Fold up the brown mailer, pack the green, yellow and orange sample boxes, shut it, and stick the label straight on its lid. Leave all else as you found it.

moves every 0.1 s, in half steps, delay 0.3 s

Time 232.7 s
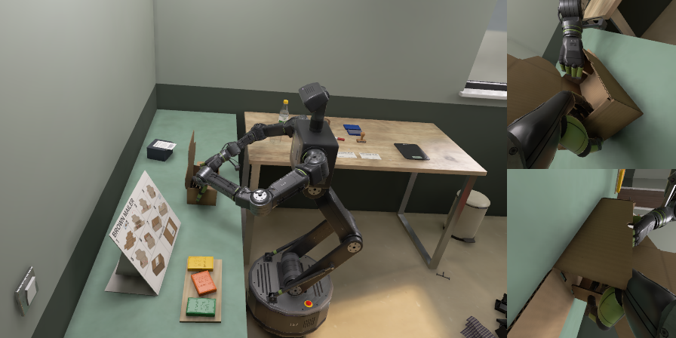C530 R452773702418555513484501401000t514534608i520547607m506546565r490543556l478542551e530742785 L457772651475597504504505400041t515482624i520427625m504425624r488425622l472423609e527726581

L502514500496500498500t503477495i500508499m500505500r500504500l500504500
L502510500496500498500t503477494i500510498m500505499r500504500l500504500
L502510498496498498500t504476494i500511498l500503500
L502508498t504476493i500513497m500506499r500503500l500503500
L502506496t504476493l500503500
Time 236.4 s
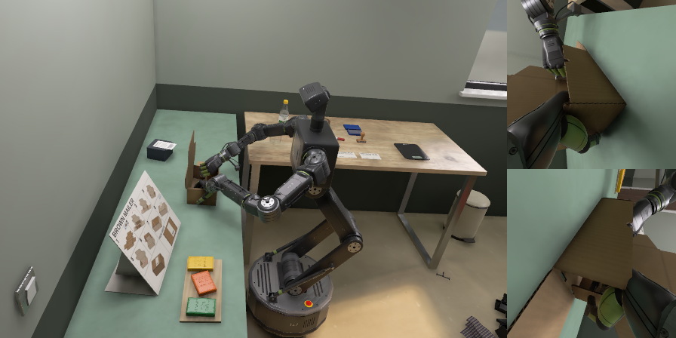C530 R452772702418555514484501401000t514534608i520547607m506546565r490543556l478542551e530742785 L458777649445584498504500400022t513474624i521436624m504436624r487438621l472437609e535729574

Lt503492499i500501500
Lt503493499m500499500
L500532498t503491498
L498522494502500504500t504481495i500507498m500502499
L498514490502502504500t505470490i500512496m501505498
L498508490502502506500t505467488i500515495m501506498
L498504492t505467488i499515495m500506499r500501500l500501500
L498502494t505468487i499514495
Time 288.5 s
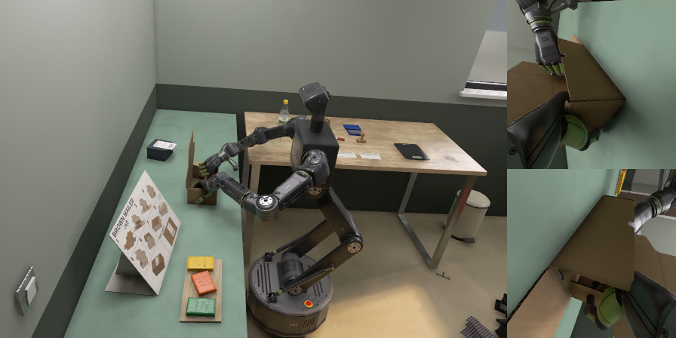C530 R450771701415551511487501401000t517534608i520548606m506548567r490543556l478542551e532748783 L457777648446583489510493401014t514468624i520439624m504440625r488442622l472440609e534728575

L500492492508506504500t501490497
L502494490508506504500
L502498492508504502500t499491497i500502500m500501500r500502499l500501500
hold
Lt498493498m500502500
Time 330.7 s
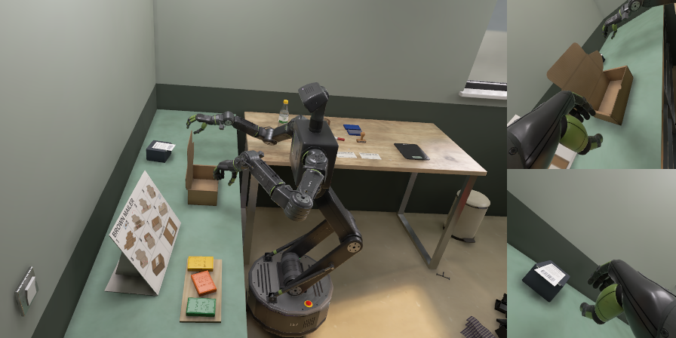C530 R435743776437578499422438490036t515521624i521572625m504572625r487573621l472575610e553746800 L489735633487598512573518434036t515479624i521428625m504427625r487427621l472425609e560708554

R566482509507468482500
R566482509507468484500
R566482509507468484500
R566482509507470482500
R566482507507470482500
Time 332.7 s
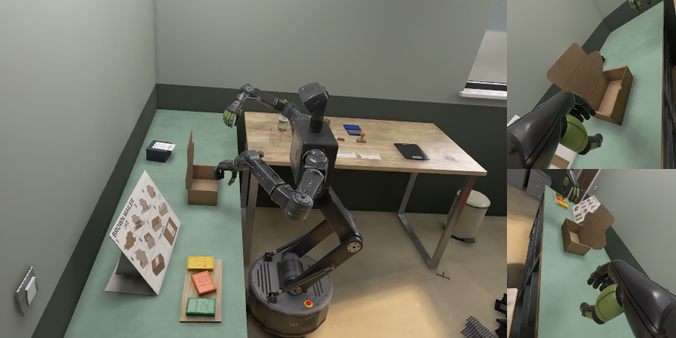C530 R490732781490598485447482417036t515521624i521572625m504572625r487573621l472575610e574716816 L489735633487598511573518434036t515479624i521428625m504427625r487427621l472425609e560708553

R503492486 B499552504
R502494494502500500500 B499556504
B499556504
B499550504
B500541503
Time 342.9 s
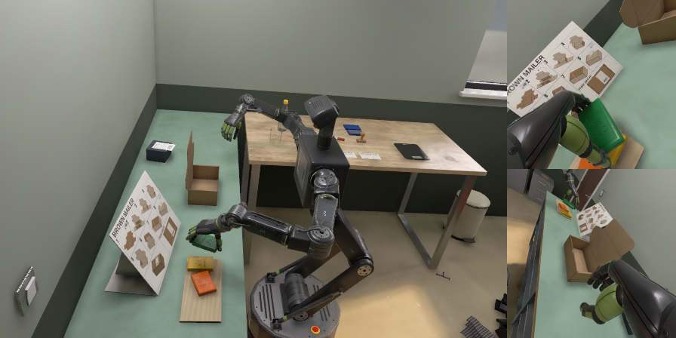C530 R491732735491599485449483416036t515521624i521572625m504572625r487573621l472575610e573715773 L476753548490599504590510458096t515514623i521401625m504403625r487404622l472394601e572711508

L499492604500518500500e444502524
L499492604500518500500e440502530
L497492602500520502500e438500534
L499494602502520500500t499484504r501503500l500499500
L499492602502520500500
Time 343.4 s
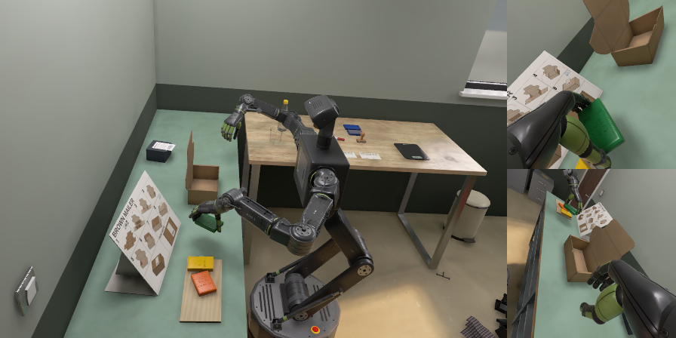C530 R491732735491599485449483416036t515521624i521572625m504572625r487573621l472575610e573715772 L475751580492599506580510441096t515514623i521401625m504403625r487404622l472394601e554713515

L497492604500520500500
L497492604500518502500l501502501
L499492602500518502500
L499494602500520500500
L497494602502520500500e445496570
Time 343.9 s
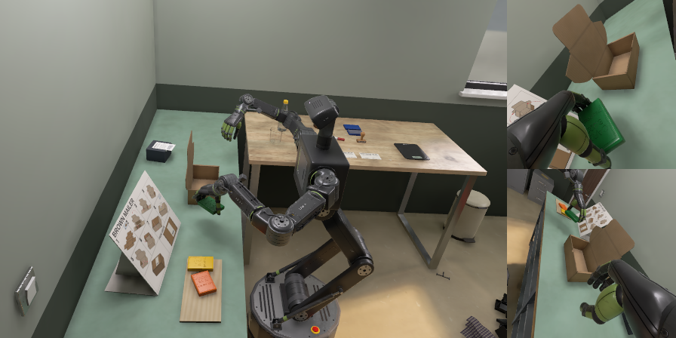C530 R491732735491599485449483416036t515521624i521572625m504572625r487573621l472575610e573715773 L474750609493599508567510427096t515514622i521401625m504403625r488404622l471393601e536714529

L495494602502522500500e449494575
L489496599500524502500
L481504599500528502500r500504501l500499499
L473504598502532500500
L473506598502534500500
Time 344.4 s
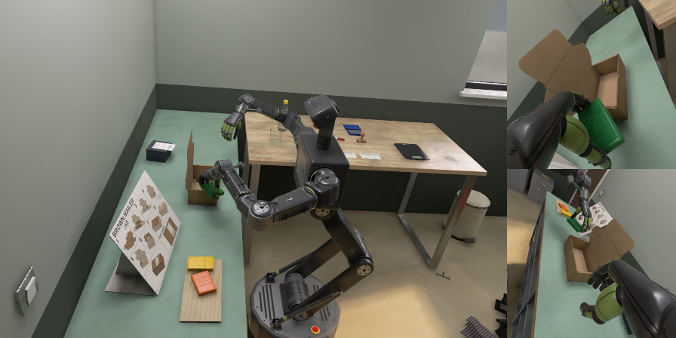C530 R491732735491599485449483416036t515521624i521572625m504572625r487573621l472575610e573716773 L472749638495599509551510415096t515514622i521401625m504403625r488404622l472395601e521714549

L471506596502534502500
L472504594500532502500t499484504r500502500
L476504587500530502500e491486630
L486502553502518502500e496480584
L497498516502506502500e498488532
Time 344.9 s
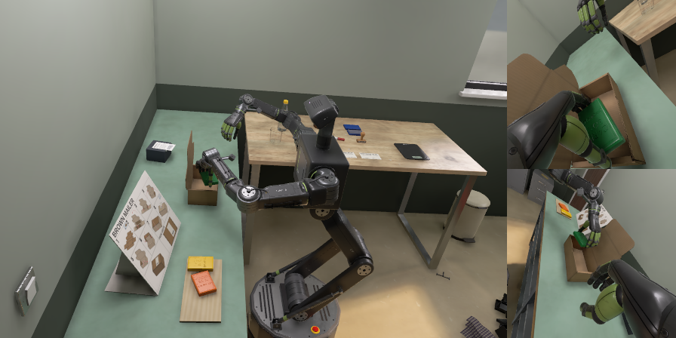C530 R491732735491599485449483416036t515521624i521572625m504572625r487573621l472575610e573715773 L464751665498599510523510403096t515514622i521401625m504403625r488404622l472394601e513716581

Le500500504
hold
hold
hold
L502498500
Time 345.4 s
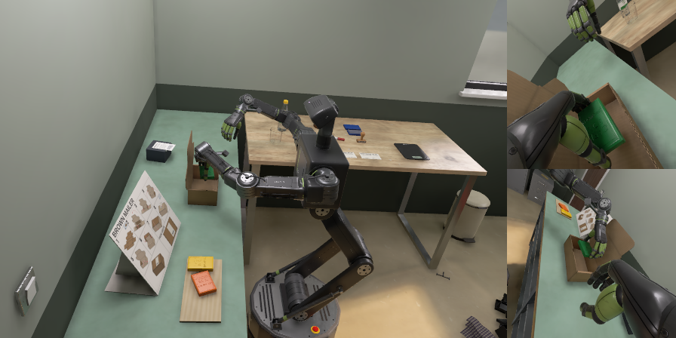C530 R491732735491599485449483416036t515521624i521572625m504572625r487573621l472575610e573715773 L462751675499599511512511401096t515514622i521401625m504403625r487403622l472394600e513714590

L500510502
L498532506e501502516
L498552506e501502516
L498560502e503514512
L502562500
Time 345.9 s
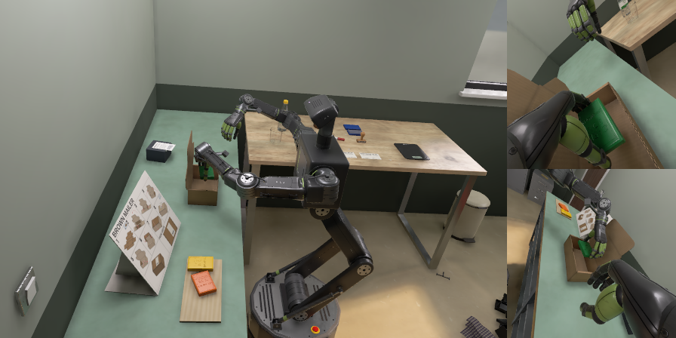C530 R491732735491599485449483416036t515521624i521572625m504572625r487573621l472575610e573716773 L461754676499599511512511401096t515514622i521401625m504403625r487403622l472394600e513714592

L502562498
L502554498
L502544498
L502532498
L504520498
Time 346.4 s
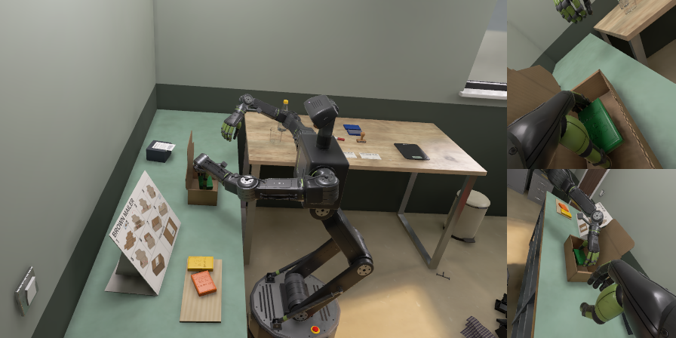C530 R491732735491599485449483416036t515521624i521572625m504572625r487573621l472575610e573716773 L460771676499599511512511401096t515514622i521401625m504403625r487403622l472394600e514721594

L504510498
hold
L502502496
Lt501484504i499510502m500506501r500503500
hold
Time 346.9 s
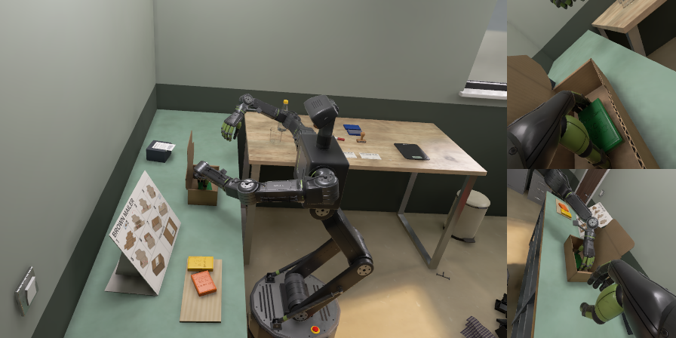C530 R491732735491599485449483416036t515521624i521572625m504572625r487573621l472575610e573715773 L461777677499599511512511401096t515515622i521401626m504403625r487403622l472394600e515724595

Lt500491502i500506501m500503500r500502500
Lt500499500i500501500m500500499r500499500
Lt500502499i501498500m500498499r500497500l500498499
Lt500505498m500495500r500496500l500496497
Lt500508495i500491497m500485497r500487498l500491493
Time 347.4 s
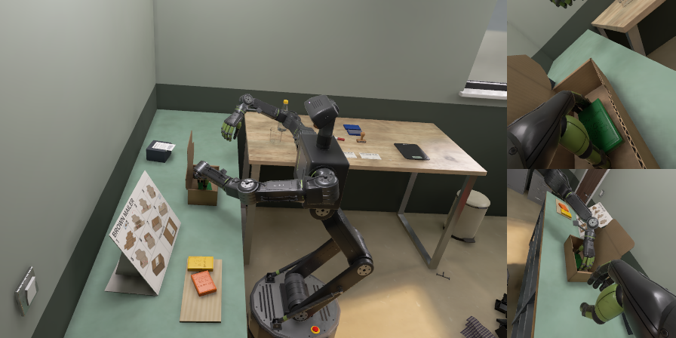C530 R491732735491599485449483416036t515521624i521572625m504572625r487573621l472575610e573715773 L461777677499599510512510401096t515515622i521402626m504403625r487404622l472394600e515724596

Lt502511493i500487494m500485496r500485496l500494496
Lt499509493i500489495l500499499
Lt499505496m500496498l500503503
Lt498498502
Lt498493505
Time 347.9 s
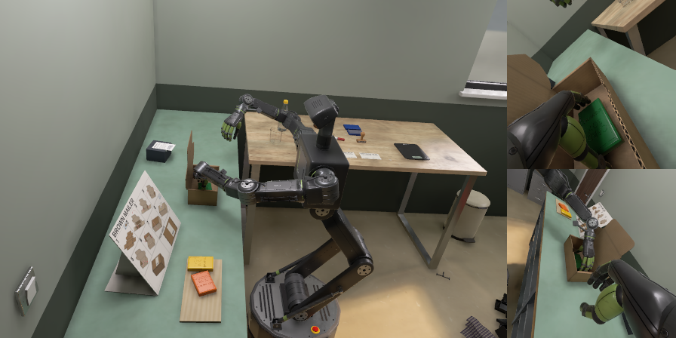C530 R491732735491599485449483416036t515521624i521572625m504572625r487573621l472575610e573715773 L461778676499599510512511401096t516526615i521389621m504387622r487388619l472386595e515724595

Lt501494504
Lt503495502
Lt502496501
hold
L504496498t501497501
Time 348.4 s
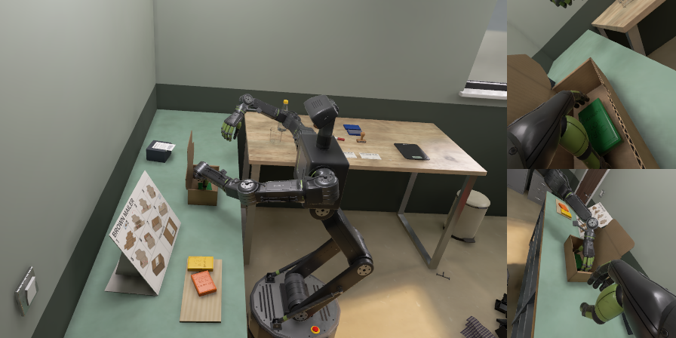C530 R491732735491599485449483416036t515521624i521572625m504572625r487573621l472575610e573716773 L461778676499599511512511401096t515521619i521387620m504386621r487386618l472389598e515724595

L502492498
L502478498
L504452498500500500500t499500500
L504430496t499501500e491456491
L506420494500498500500
L507420492
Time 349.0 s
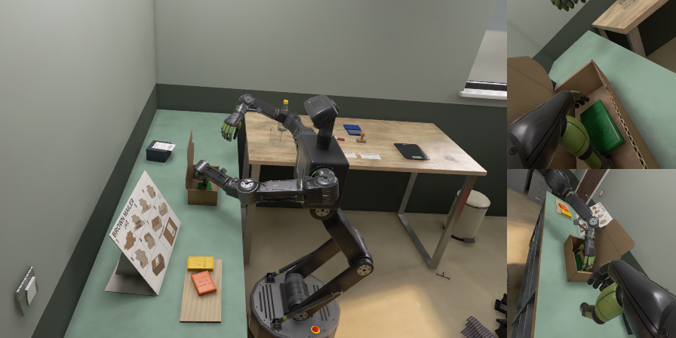C530 R491732735491599485449483416036t515521624i521572625m504572625r487573621l472575610e573716773 L461775676499599511512511401096t516518620i521387620m504386621r487386618l472389598e515723595

L509420491500498500500
L507434492500498500500
L504466494
hold
hold
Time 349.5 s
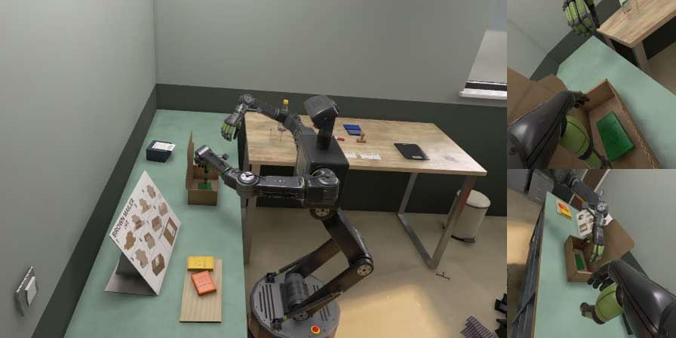C530 R491732735491599485449483416036t515521624i521572625m504572625r487573621l472575610e573716773 L462753675498599510514510402096t515519619i521387620m504386621r487386618l472389598e513710589

hold
hold
hold
L504496496
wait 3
L515494457500486500500t500502498i500498498m500499499r500498499l500498498
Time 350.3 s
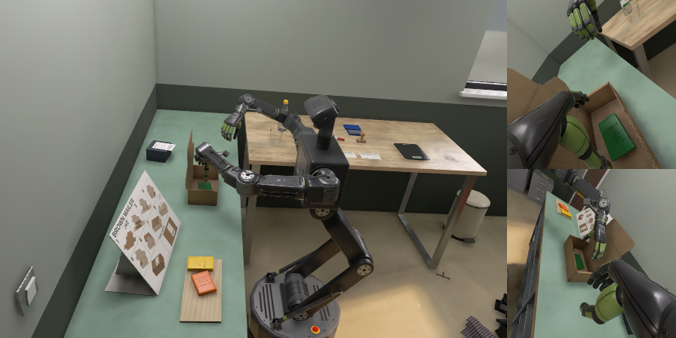C530 R491732735491599485449483416036t515521624i521572625m504572625r487573621l472575610e573716773 L462752675499599510514510402096t515519619i521387620m504386621r487386618l472389598e513710589

L528490416500472500500e504482384
L533488394502466500500t500502499i500498499e515472369
L533488398502466500500i500499500l499497498
L533490402500468500500
L531492404500468498500
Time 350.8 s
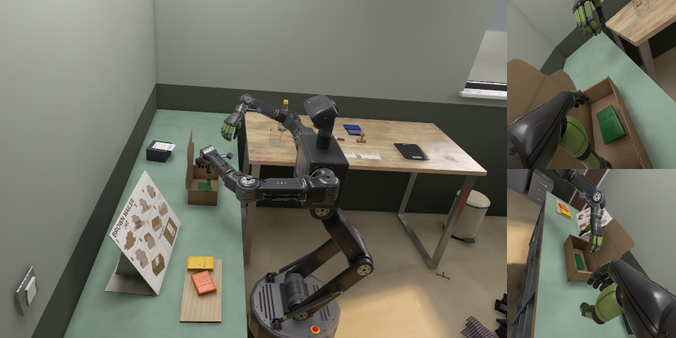C530 R491732735491599485449483416036t515521624i521572625m504572625r487573621l472575610e573716773 L466751660497599510530511405096t515521618i521385619m504385620r487385617l473390598e514706568

L523492403500468498500l500499499e542476415
L515494401500468498500
L507498396500466498500
L503500396498468500500
L501500398498468500500
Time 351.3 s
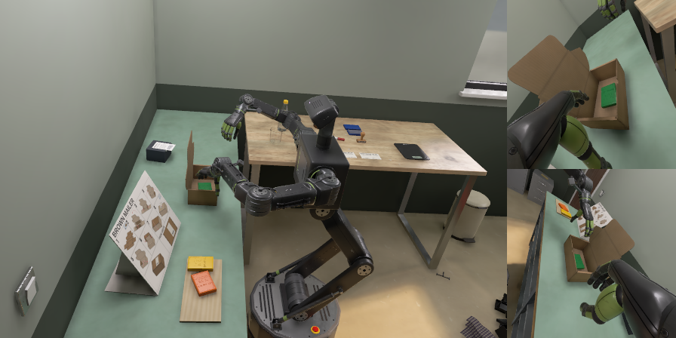C530 R491732735491598485449483416036t515521624i521572625m504572625r487573621l472575610e573716773 L472749634494599509558511419096t515521618i521385619m504385620r487385617l472387596e525700542

L499500400500468500500e550496447
L499500400500468500500e551494451
L499498398500468500500
L501500396500468498500
L501500396500468498500
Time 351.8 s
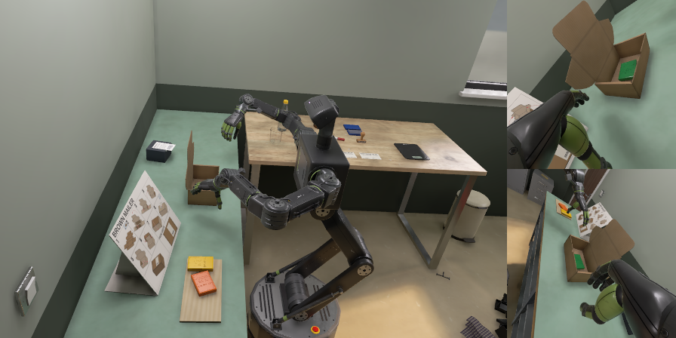C530 R491732735491598485449483416036t515521624i521572625m504572625r487573621l472575610e573716773 L472749606491599507580511441096t515521618i521385619m504385620r487385617l472387596e540700526

L499500398498468500500
L499500398498468500500
L499500398500468500500e550500473
L501500398500468500500e548498477
L499498398500466500500
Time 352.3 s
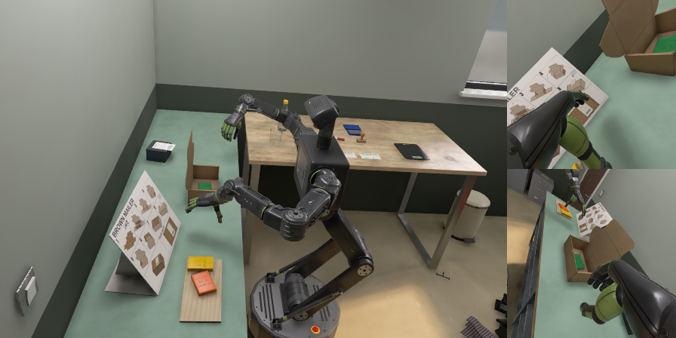C530 R491732735491599485449483416036t515521624i521572625m504572625r487573621l472575610e573716773 L471750578490599504594511467096t515521618i521385619m504385620r487385617l472387596e555702515

L499500398500466500500
L499500398498468500500
L500508406498470500500
L500540440500482500500
L501570478
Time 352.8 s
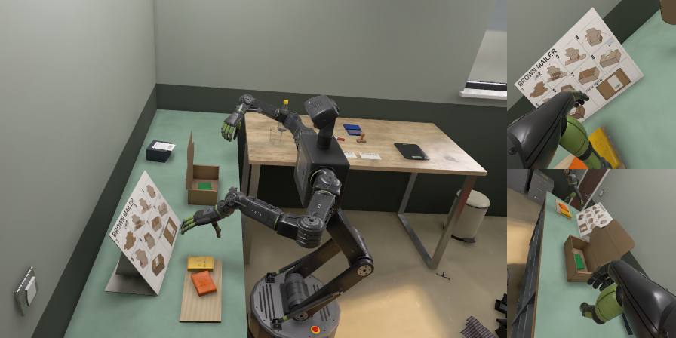C530 R491732735491599485449483416036t515521624i521572625m504572625r487573621l472575610e573715773 L471750550490599501599510498096t515521618i521385619m504385620r487385617l472387596e566703510

L502554498
hold
L502498500
hold
L504502498500498502500
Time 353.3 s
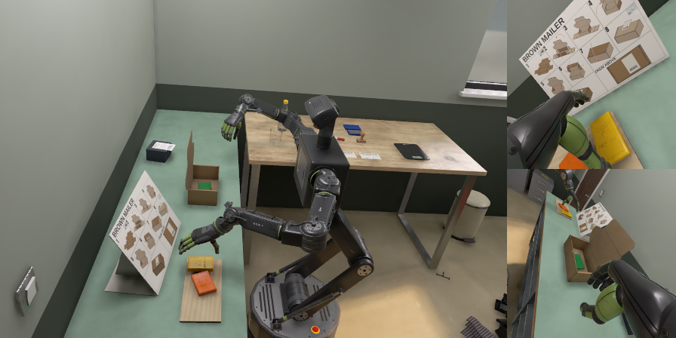C530 R491732735491599485449483416036t515521624i521572625m504572625r487573621l472575610e573715773 L470761542490599500599510506096t515521618i521385619m504385620r487385617l472387596e568706509

L509528493500496502500
L513556489500494500500e504508498
L511562491e500508500
L504550496
L502536498
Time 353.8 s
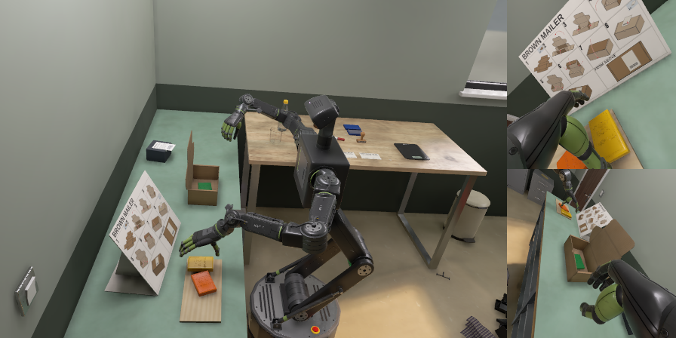C530 R491732735491599485449483416036t515521624i521572625m504572625r487573621l472575610e573715773 L472767541489599499599511508096t515521618i521385619m504385620r487385617l472387596e569707509

L502520500
L502508500
hold
hold
Lt500494503i500505503m500504503r500505503l500504503
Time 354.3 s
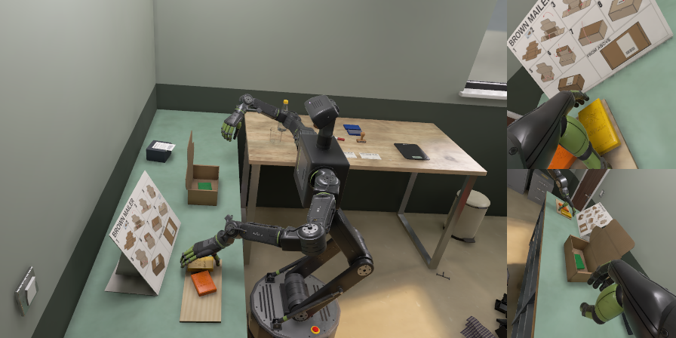C530 R491732735491599485449483416036t515521624i521572625m504572625r487573621l472575610e573715773 L472776540489599499599511509096t515521618i521385619m504385620r487385617l472387596e568709509

hold
Lt500494503i500506503m500504503r500506503l500505504
Lt500495503i500506503m500505503r500506503l500505504
L502500498t500495503m500505503r500505502
Lt500494502i500504502m500506501r500505501l500506504
Lt500492503i500504502m500506501r500506500l500505503
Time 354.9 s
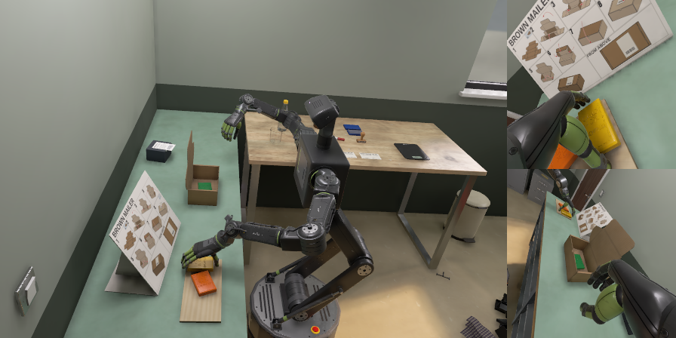C530 R491732735491599485449483416036t515521624i521572625m504572625r487573621l472575610e573715773 L472776540490599499599510509096t515518620i521391622m504389623r487390620l472391599e568709510

Lt500491503m500505500r500505500
Lt500491503m500505500r500505500l500503502
Lt500496502i500504501m500505500r501500500l500504502
Lt500497501i500501500m500499500r500501500
Lt500490503i500504501m500501500r500502500
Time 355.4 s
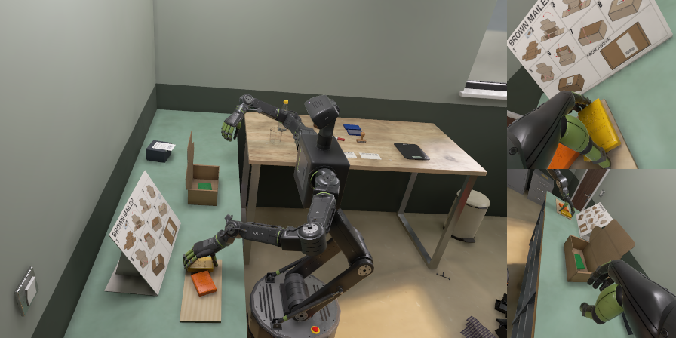C530 R491732735491599485449483416036t515521624i521572625m504572625r487573621l472575610e573715773 L472776540490599499599510509096t515513623i521396625m504398625r487398621l472399604e568709509

Lt500483505i500506502m500502501r500503501
Lt500478505i500509503m500505501r500503501
Lr500504501
Li500510502m500506500r500503501
hold
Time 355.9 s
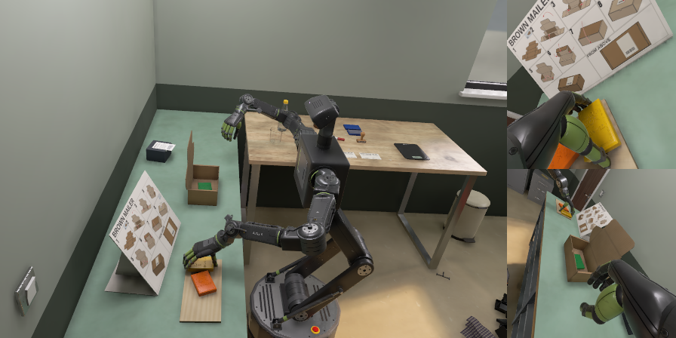C530 R491732735491599485449483416036t515521624i521572625m504572625r487573621l472575610e573715773 L472776540490599499599510509096t515511623i521398625m504398626r487398622l472402606e568709509

hold
hold
L500492498
L500474498
L500440500
L502412502
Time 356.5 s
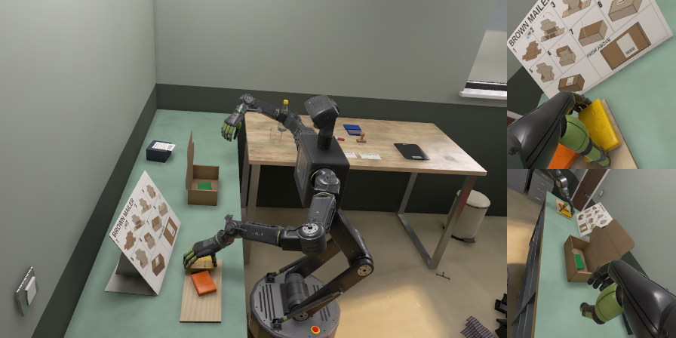C530 R491732735491599485449483416036t515521624i521572625m504572625r487573621l472575610e573715773 L472775540490599499599510509096t515511623i521399625m504399626r487399622l472402606e568709509

L505410516500506502500
L504426534500512500500
L502456564498520500500t499483503r501503500
L500480588500528500500e467488512
L501492600500532500500e463486514
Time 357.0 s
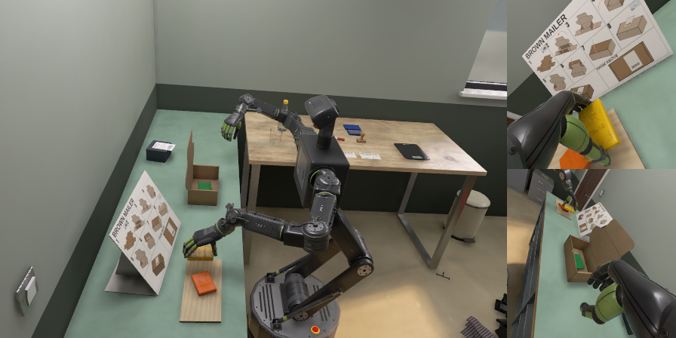C530 R491732735491599485449483416036t515521624i521572625m504572625r487573621l472575610e573715773 L472758543489599499599511506096t515510624i521398625m504399625r487398622l472402606e569705509

L501492600500532500500
L505492601500532500500
L503490600500532500500t498484503r500504501
L503492600500532500500
L501492600502534500500
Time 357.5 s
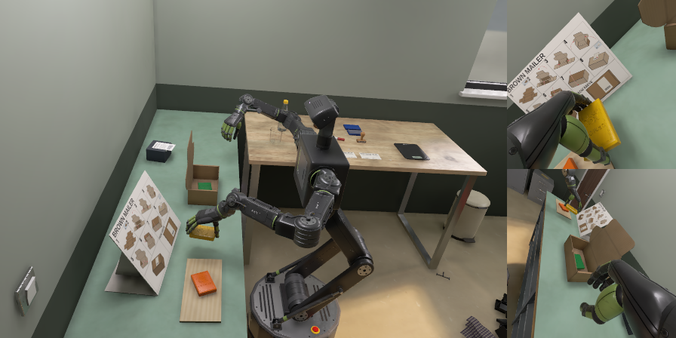C530 R491732735491599485449483416036t515521624i521572625m504572625r487573621l472575610e573715773 L472753567489599502597511479096t515509624i521398625m504399625r488398621l472402606e559703513

L503492600502534500500e445488536
L503492598500532500500
L503490598500532500500
L503490598502532500500
L501492598502532500500
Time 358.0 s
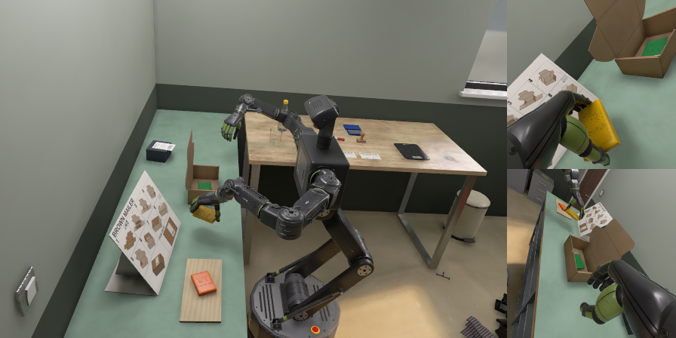C530 R491732735491599485449483416036t515521624i521572625m504572625r487573621l472575610e573716773 L472752595491599505586511450096t514510624i521398625m504399625r487398622l472402606e544701522

L501492598502532502500t500484503i499510502e446492558
L501492598500532502500
L501492598500532500500
L497494598502532500500
L491496598502532500500
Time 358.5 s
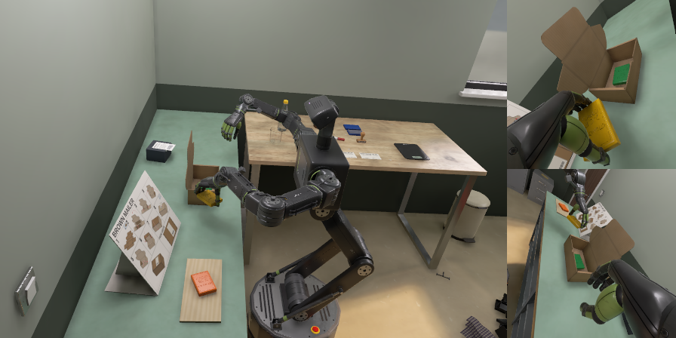C530 R491732735491599485449483416036t515521624i521572625m504572625r487573621l472575610e573716773 L472750623492599508567511427096t514510624i521398625m504399625r487398622l472402606e529699537

L482502595500532500500
L476504593500532502500e461520596
L474506594502532502500e467526602
L472504594502532500500e474528615
L472506592500532500500e483522627
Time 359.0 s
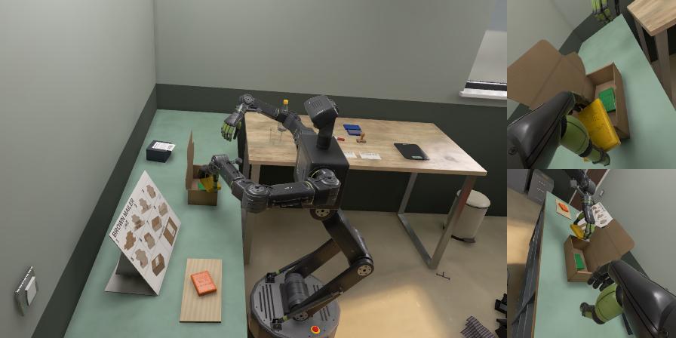C530 R491732735491599485449483416036t515521624i521572625m504572625r487573621l472575610e573716773 L469750650496600509542510410096t515510624i521398625m504399625r487398622l472402606e516704560

L474506584500530502500
L486502553502520502500
L497498518
hold
hold
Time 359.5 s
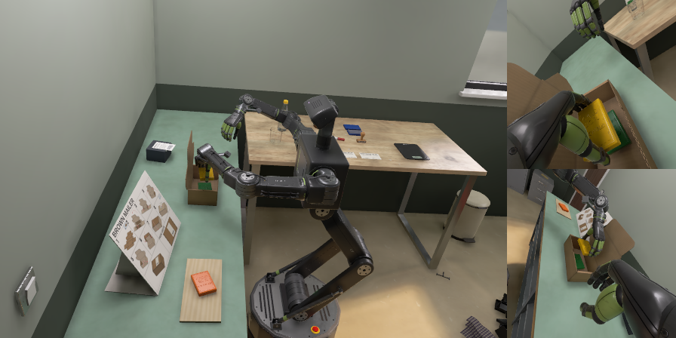C530 R491732735491599485449483416036t515521624i521572625m504572625r487573621l472575610e573716773 L462752676499599511514510402096t515510624i521398625m504399625r487398622l472402606e513709591

L502498496500498502500
L502498498
L500510498
L498538496
L498560496
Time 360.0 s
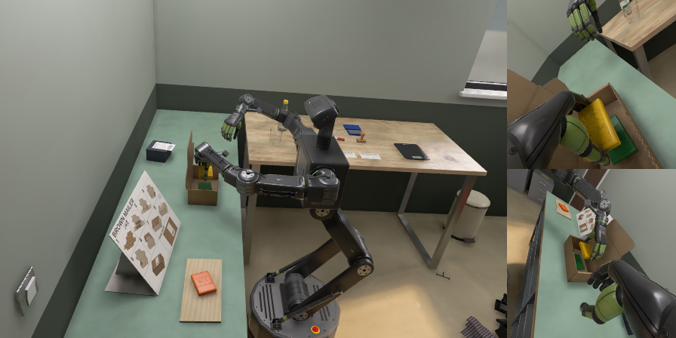C530 R491732735491599485449483416036t515521624i521572625m504572625r487573621l472575610e573716773 L461752676498599511513511401096t515510624i521398625m504399625r487398622l472402606e513710591

L500568496
L502560498
L504546498
L504532500
L504520498t500485504m500506501
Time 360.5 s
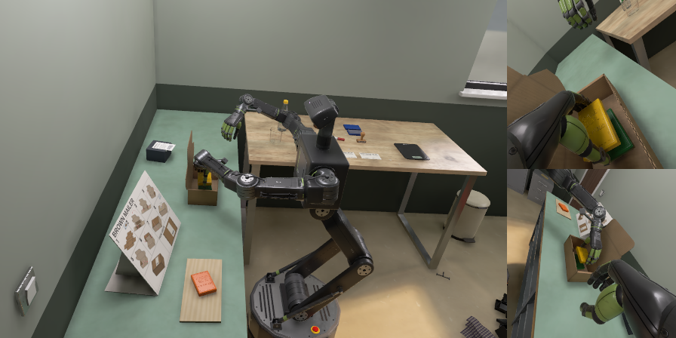C530 R491732735491599485449483416036t515521624i521572625m504572625r487573621l472575610e573716773 L461766676498599511513511401096t515510624i521398625m504399625r487398622l472402606e514718592

L502510498
hold
hold
hold
L502504496t500491502i500505501m500503500r500501500
